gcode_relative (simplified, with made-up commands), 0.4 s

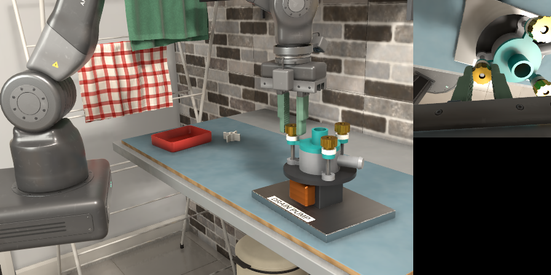R 535 -150 164, 0 0 -100, 65 -76 0, 24. Camera 257 -953 408, 13 95 -29, 99 -16 -6

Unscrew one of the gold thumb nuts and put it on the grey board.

G91 G1 X0.0 Y0.0 Z0.0 A0.0 B-0.1 C46.6 S0.5
